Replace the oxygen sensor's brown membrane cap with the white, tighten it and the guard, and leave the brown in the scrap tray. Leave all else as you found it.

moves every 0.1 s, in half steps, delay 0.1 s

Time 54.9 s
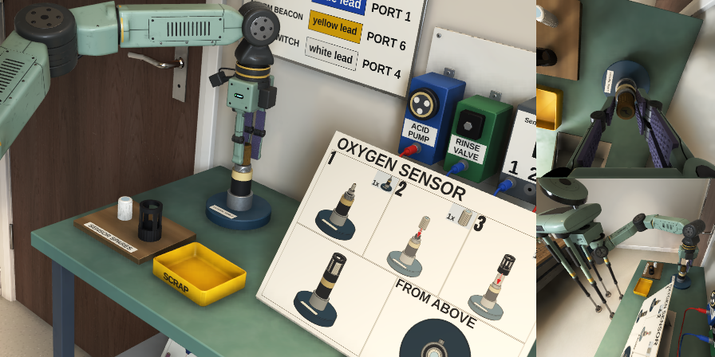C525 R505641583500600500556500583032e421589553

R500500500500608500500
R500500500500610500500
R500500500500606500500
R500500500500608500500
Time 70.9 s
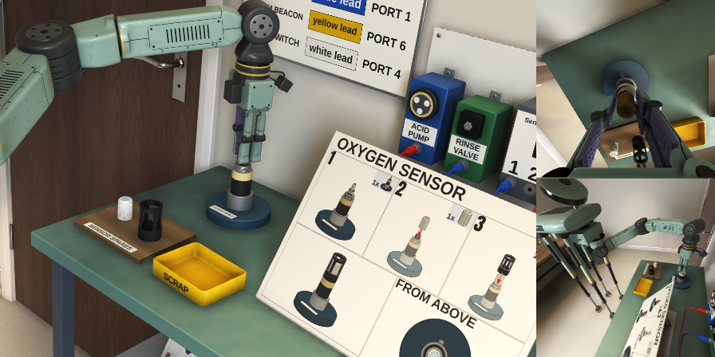C525 R505640583500600500540500408032e421595555

R500500500500608500500
R500500500500608500500
R502500499500606500500
R502500499500608500500
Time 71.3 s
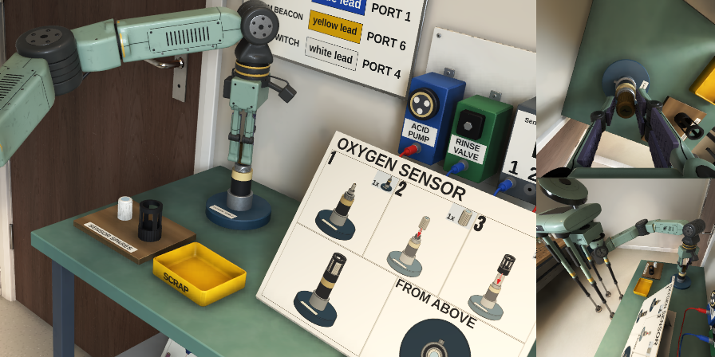C525 R505640583500600500463500407032e421598556

R500500500500606500500
R498500501500606500500
R500500500500608500500e499496498
R500500500500608500500
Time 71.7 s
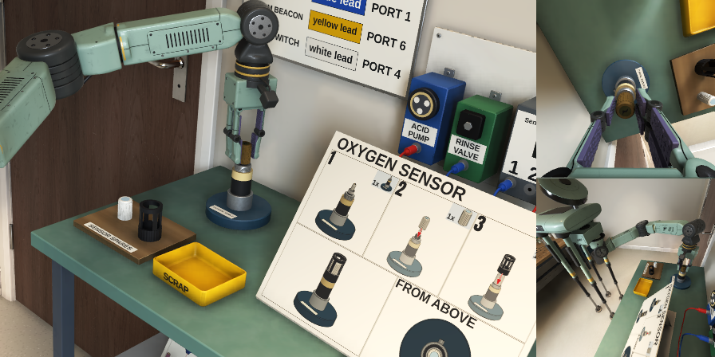C525 R505640583500600500408500461032e421600556

R500500500500608500500
R500500500500606500500
R500500500500606500500
R500500500500602500500
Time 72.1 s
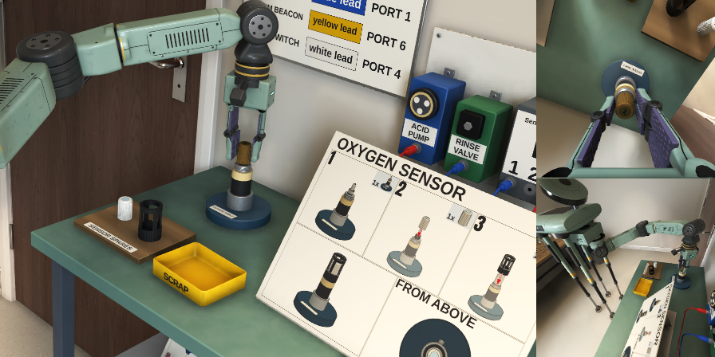C525 R505640583500600500408500539032e421600556

R500502500500566500500
R500502500500526500500
hold
R500498500500500500468
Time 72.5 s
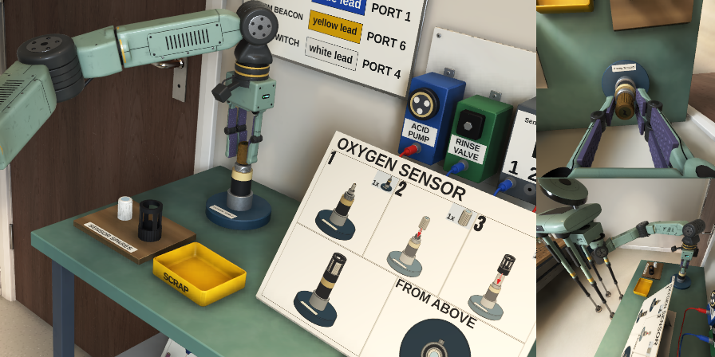C525 R505640583500600500430500572032e421601556

hold
hold
hold
hold
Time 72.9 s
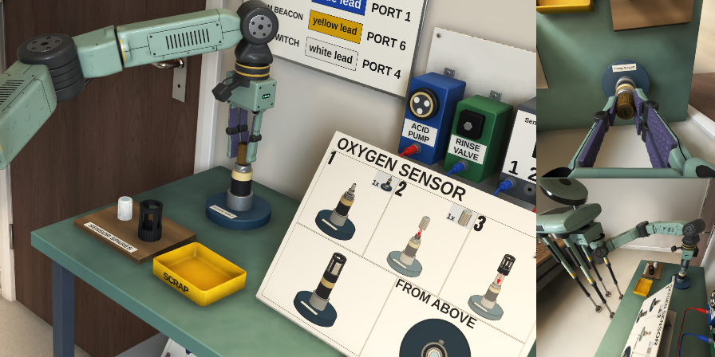C525 R505640583500600500430500572025e422601556

hold
hold
hold
R498500501500494500500
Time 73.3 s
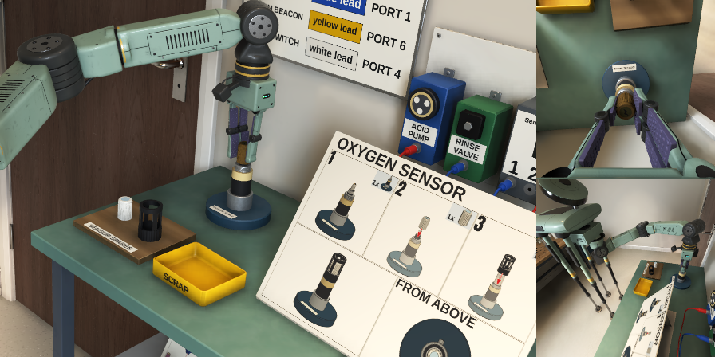C525 R505640583500600500430500571024e422601556

R498500501500460500500
R498500501500420500500
R498500501500396500500
R498500501500392500500
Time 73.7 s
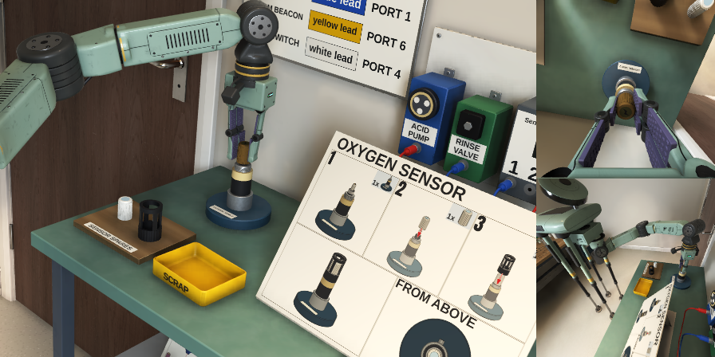C525 R506640583500600500408500540024e421600556

R498500501498390501500
R498500501498392501500
R498500501500390500500
R498500501500390500500
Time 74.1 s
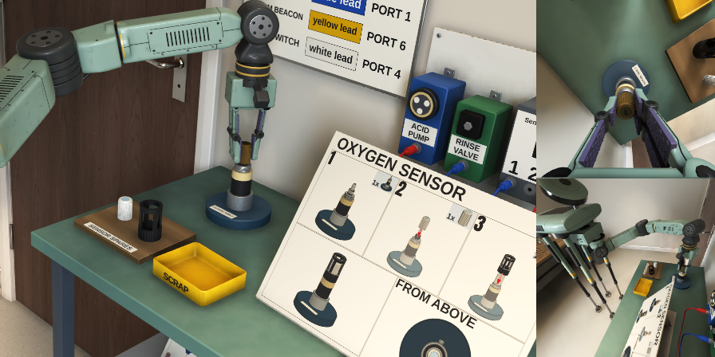C525 R506640583500600500407500463024e421598556

R498500501500390500500
R498500501500392500500
R498500501498390501500
R498500501498394501500
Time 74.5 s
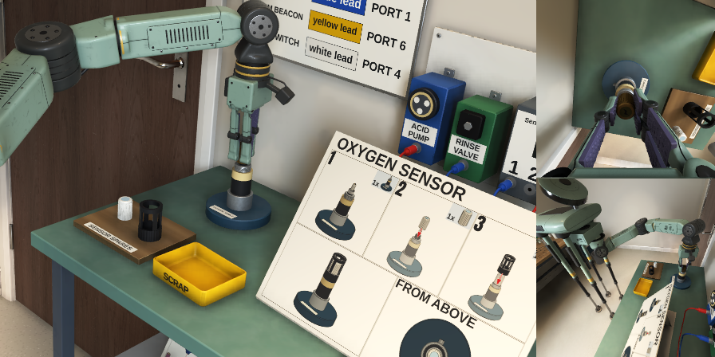C525 R506640583500600500462500408024e421596555

R498500501500394500500
R498500501500392500500
R498500501498392501500
R498500501498394501500
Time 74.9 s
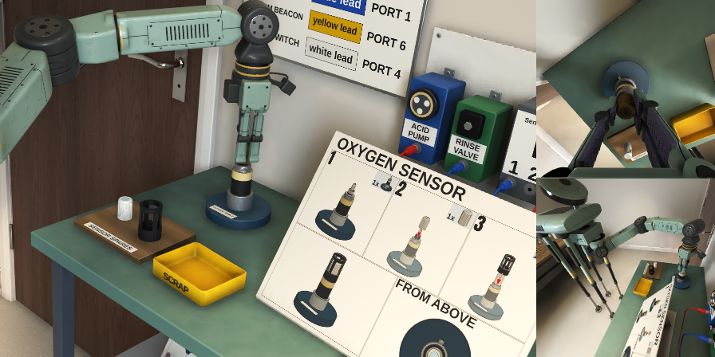C525 R506640583500600500539500408024e421593554

R500500500500392500500
R500500500500394500500
R500500500500392500500
R500500500500392500500
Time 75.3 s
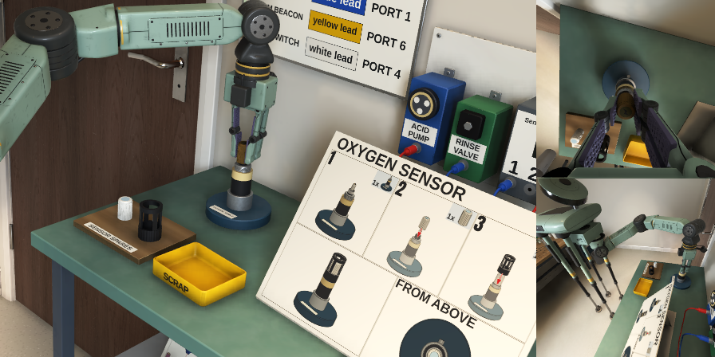C525 R505640583500600500593500463024e421590553

R500500500500392500500
R500498500500390500500e499496498
R500498500499392498500
R500496500499394498500
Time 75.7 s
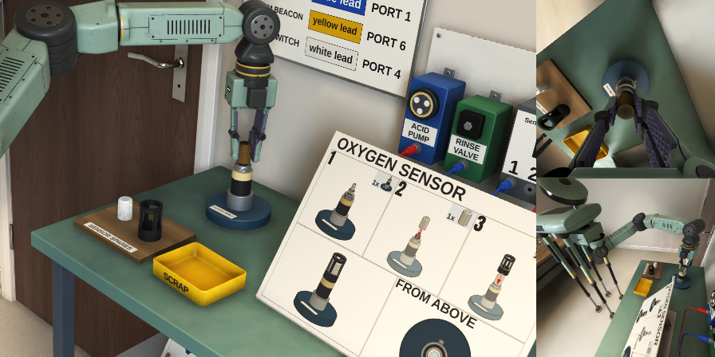C525 R505640583500600500592500540024e421587552

R500494500500390500500e501504502
R500494500500396500500
R498500501500432500500
R500500500500472500500
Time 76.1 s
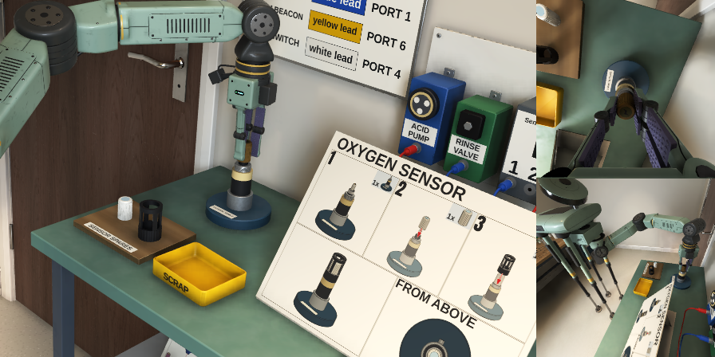C525 R505639583500600500540500592024e421587552

R500500500
hold
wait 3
R500502500
hold
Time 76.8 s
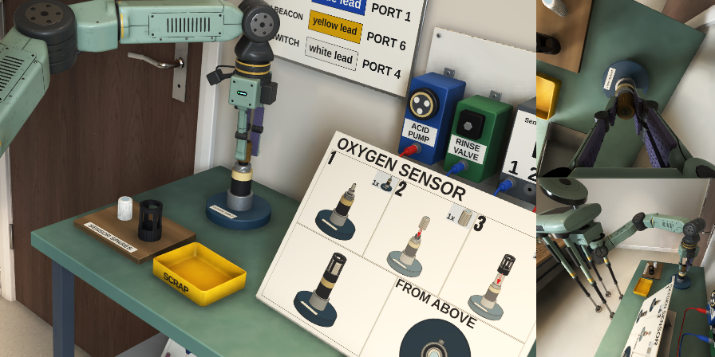C525 R505639583500600500535500594024e421586552

hold
hold
R500478500
R499454496500502500500
R494442481500510500500
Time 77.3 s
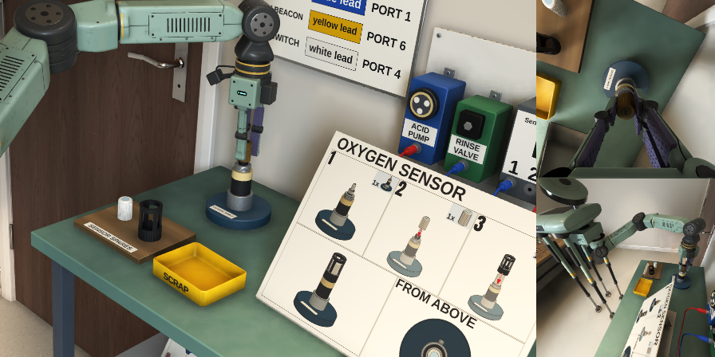C525 R505638583500600500535500594024e421586552

R487450458500522500500
R478478426500540500500e460494503
R471506400500556500500e447520515
R468522390498562501500e448526516
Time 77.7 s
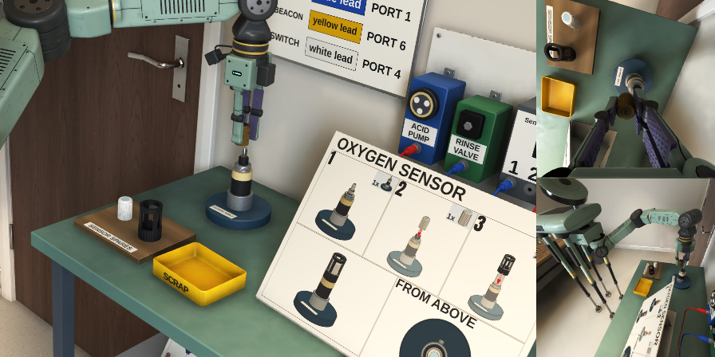C525 R503628574500600501550499587024e417582550

R466522389498562501500
R466522386498564501500
R466524386498564501500
R469528389496562501500
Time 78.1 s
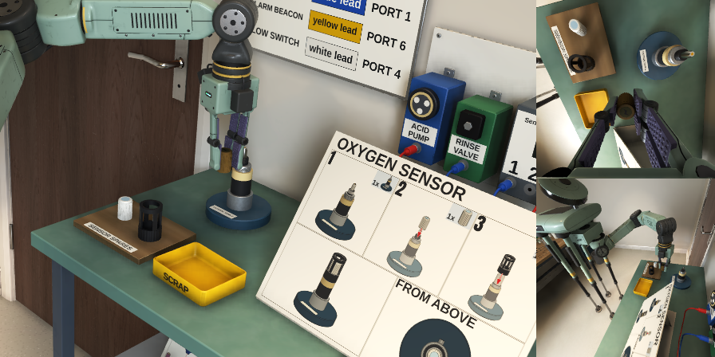C525 R496633550500600502583499555024e406585552

R471534388496558501500e492526509
R476548396498548501500e505530512
R483560411498536501500
R493560434498522501500
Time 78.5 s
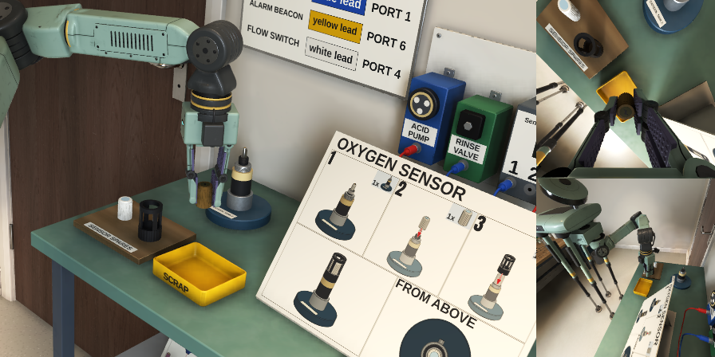C525 R490640527500600501598500517024e404589554

R498546462497510500500
R501526483
hold
hold
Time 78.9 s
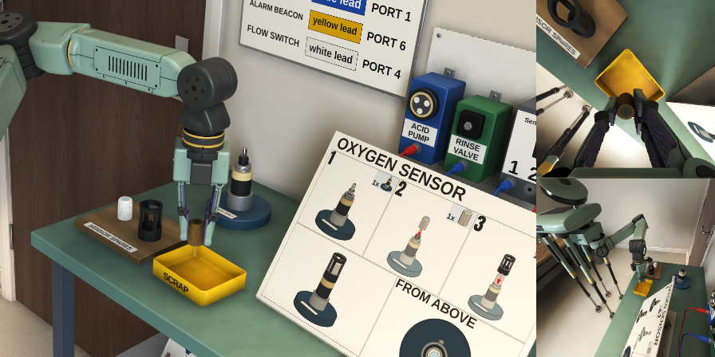C525 R489650518500600500600500507024e406593555

R500500500
R500504500
R503522503500508500500
R505542506500514500500
R504560507500514500500
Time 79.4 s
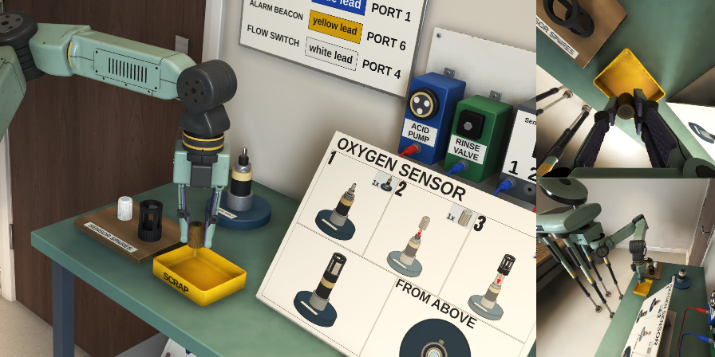C525 R489652518500600500600500505024e407594556

R502564506500510500500
R501550502
R500534500
R500524500
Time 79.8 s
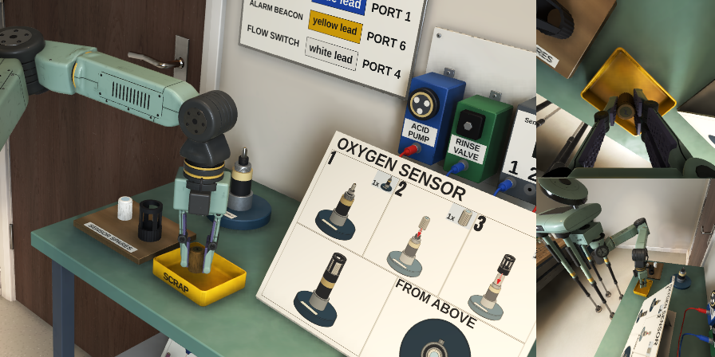C525 R490664519500600499600500497024e408600557

R500518500
R500510500
hold
hold
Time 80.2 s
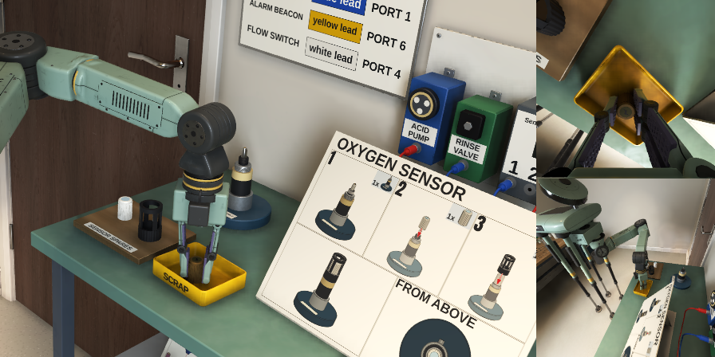C525 R490668519500600500600500498024e408602558

R500500500500500500512
hold
hold
hold
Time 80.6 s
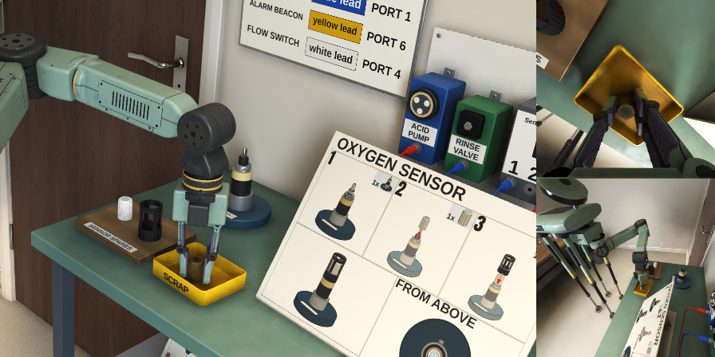C525 R490668519500600500600500497029e408602558

hold
hold
R500484500
R500458500
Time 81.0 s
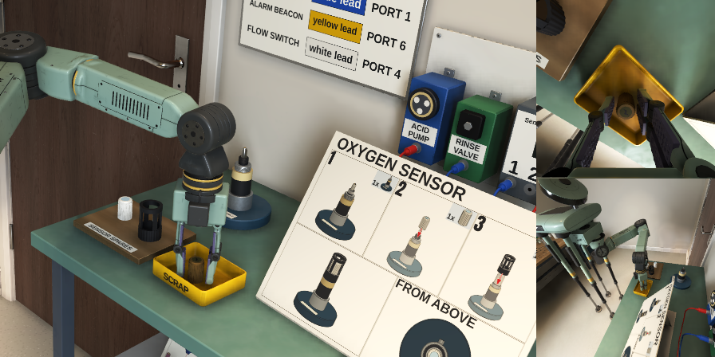C525 R490668519500600500600500497036e408602558

R494430508500496500507e486474493
R483410520500488500500e472466490
R465420542500472500500
R445448567501454502500
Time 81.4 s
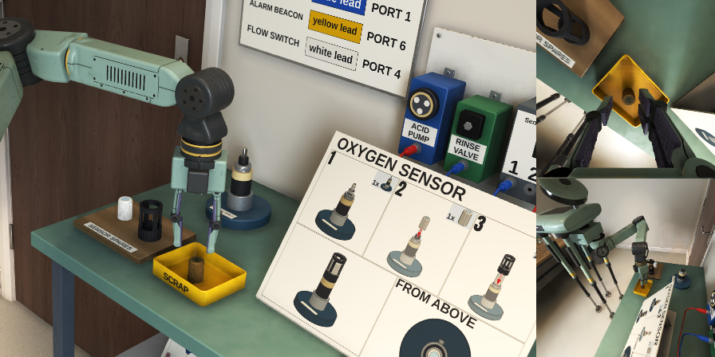C525 R487652522501600500600499504043e405596556

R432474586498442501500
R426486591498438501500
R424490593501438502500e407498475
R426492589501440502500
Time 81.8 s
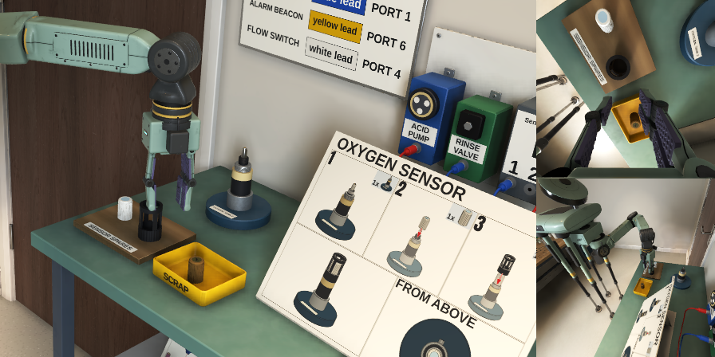C525 R473646540500600500590500544043e385592552

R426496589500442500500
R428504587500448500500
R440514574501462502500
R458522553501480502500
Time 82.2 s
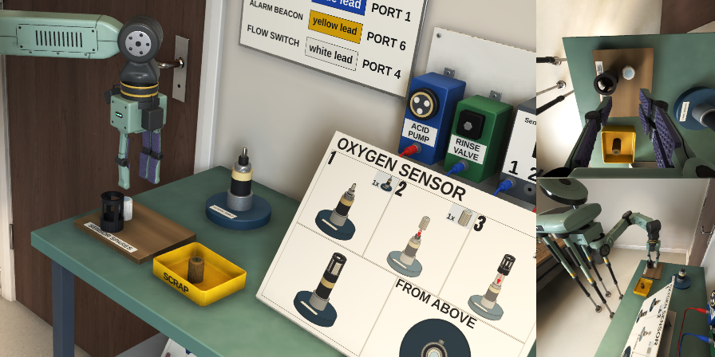C525 R457646558501600499565500576043e369592546

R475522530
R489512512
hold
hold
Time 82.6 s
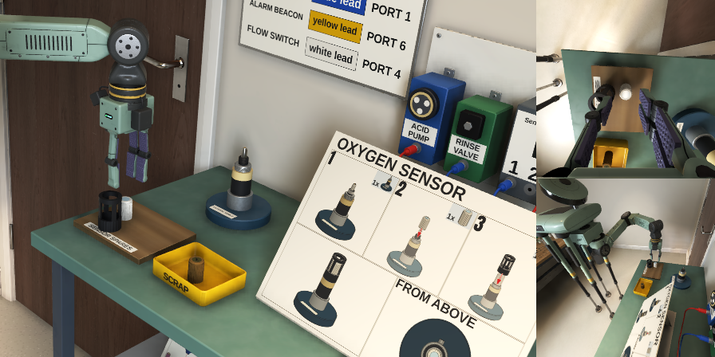C525 R452650564500600500561500579043e364594544

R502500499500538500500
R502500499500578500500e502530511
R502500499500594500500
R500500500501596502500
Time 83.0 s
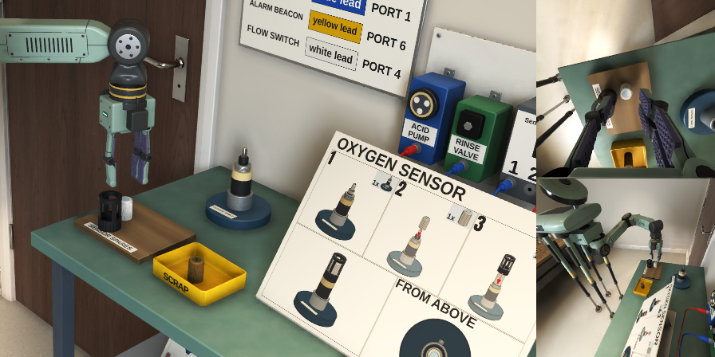C525 R453650564500600500585500553043e364597545

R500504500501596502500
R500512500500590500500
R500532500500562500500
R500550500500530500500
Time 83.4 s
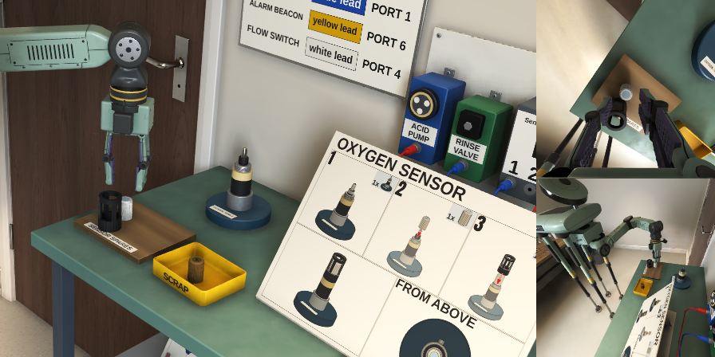C525 R453652564500600500599500490043e365603547

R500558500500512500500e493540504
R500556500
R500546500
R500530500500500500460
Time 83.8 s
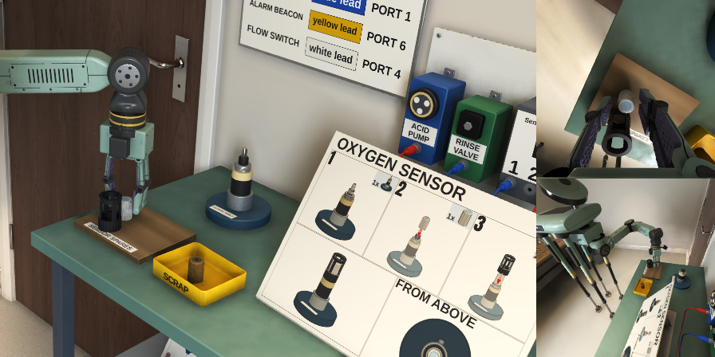C525 R453663564500600500598500481043e364611548

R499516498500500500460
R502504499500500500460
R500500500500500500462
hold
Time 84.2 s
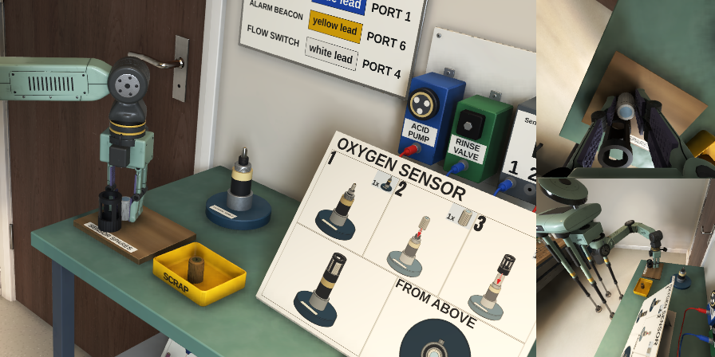C525 R453666564500600500598500481026e364613548

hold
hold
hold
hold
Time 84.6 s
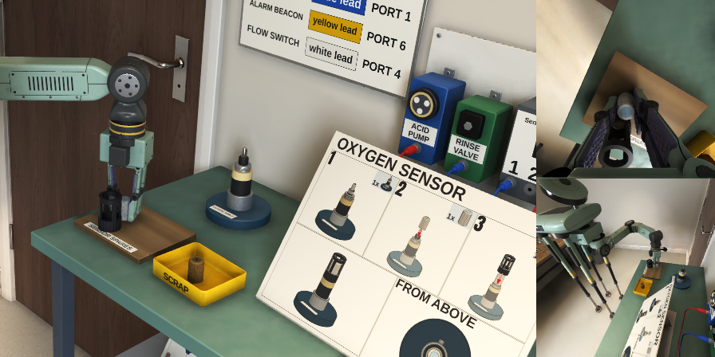C525 R453666564500600500598500481024e364612548

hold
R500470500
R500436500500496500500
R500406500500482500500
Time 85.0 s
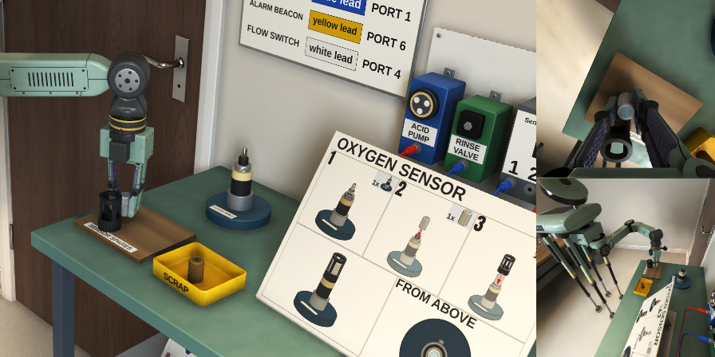C525 R453662564500600500598500481024e364611548

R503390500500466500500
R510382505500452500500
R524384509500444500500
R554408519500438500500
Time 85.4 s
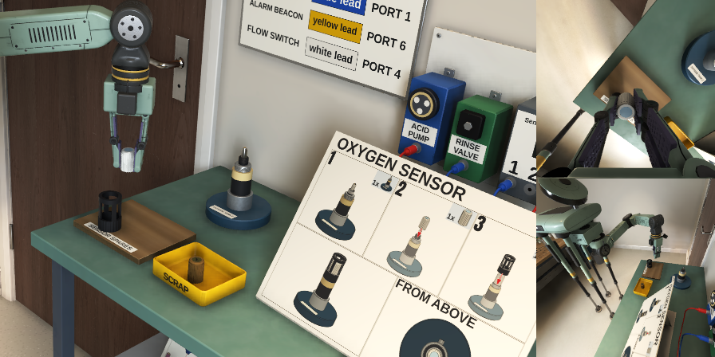C525 R454639564500600500600500509024e366598547

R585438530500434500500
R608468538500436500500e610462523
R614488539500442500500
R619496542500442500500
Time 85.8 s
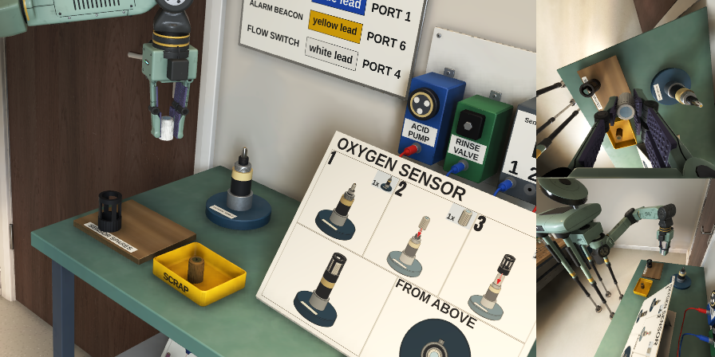C525 R472627571500600499585501553024e384585549

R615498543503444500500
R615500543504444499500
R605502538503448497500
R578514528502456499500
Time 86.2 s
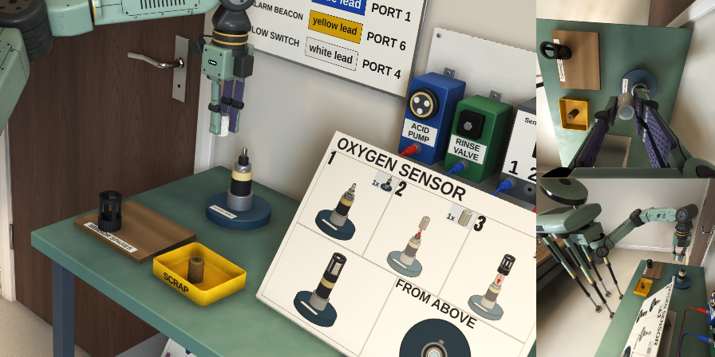C525 R497626579499600499557501582024e410583551

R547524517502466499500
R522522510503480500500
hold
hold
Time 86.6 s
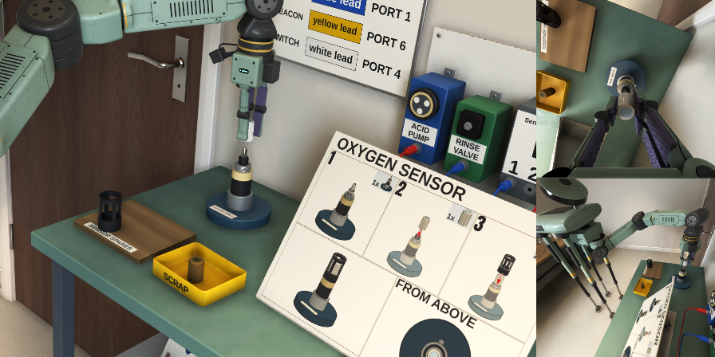C525 R506629583500600500538500592024e423584550

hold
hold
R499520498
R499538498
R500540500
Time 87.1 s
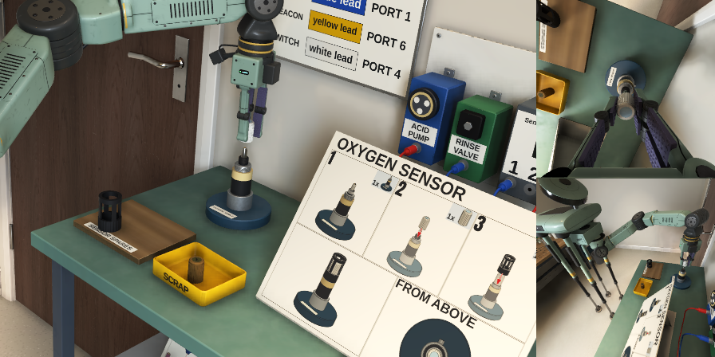C525 R506630582500600500538500592024e423585551

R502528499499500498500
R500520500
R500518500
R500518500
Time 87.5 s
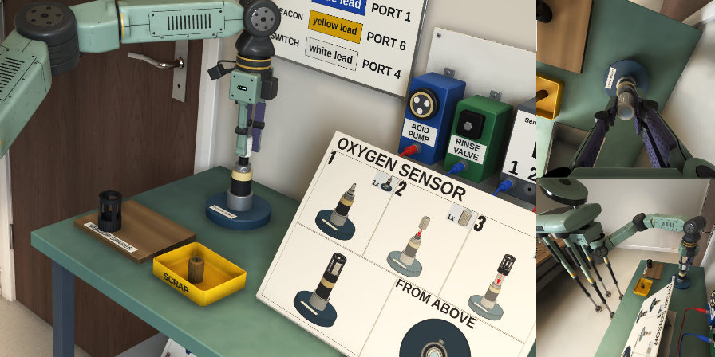C525 R506637582500600500538500592024e421588552

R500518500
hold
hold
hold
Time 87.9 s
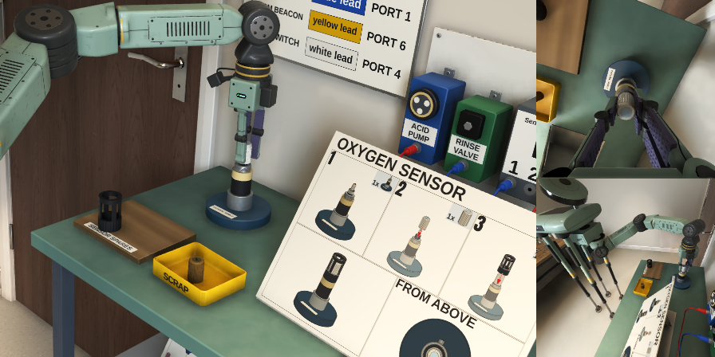C525 R506640582500600500538500592024e421589553

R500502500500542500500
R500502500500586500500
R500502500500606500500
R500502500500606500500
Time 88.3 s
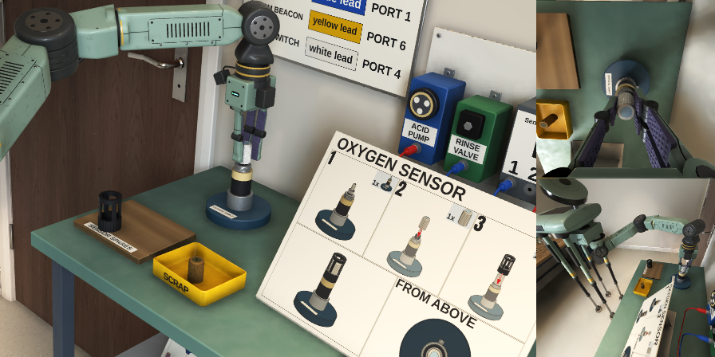C525 R506640582500600500571500570024e421590553

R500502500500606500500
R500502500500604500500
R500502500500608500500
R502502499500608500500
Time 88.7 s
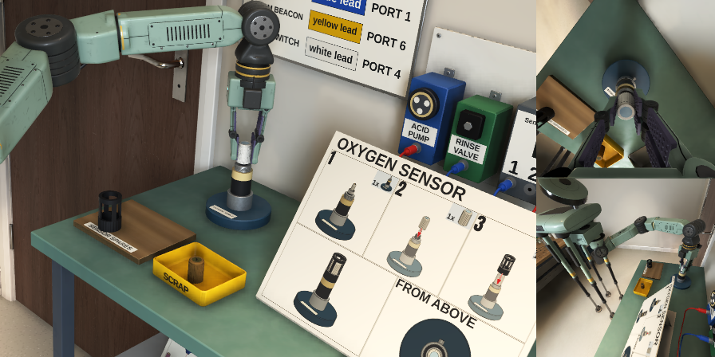C525 R505640582500600500600500500024e421593554

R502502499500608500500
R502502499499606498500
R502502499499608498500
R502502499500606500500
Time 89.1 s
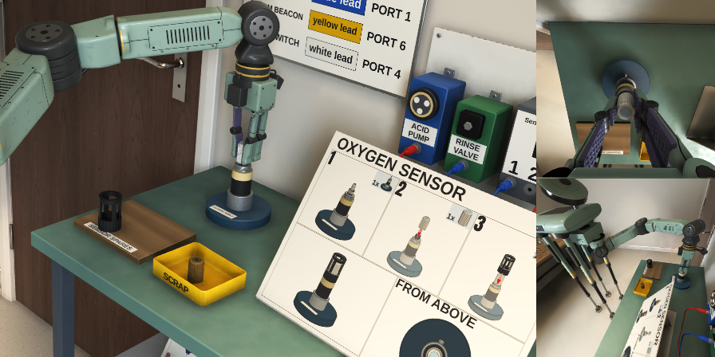C525 R505640583500600500570500429024e421596555

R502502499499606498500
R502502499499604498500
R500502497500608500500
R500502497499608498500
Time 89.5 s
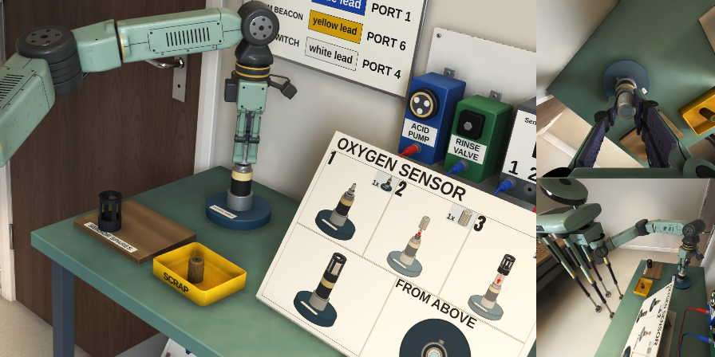C525 R505640583500600500500500400024e421598556

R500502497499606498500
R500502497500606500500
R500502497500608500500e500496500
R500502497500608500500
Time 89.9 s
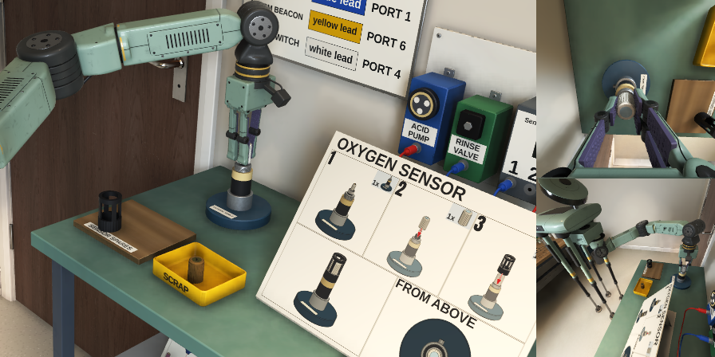C525 R506640583500600500430500429024e421600556

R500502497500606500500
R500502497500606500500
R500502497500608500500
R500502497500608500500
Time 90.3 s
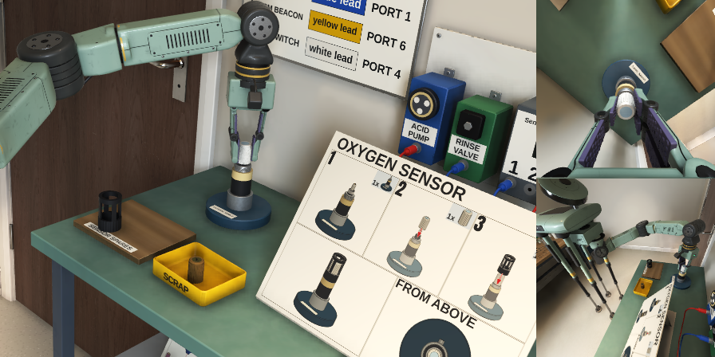C525 R506640583500600500400500499024e421600556

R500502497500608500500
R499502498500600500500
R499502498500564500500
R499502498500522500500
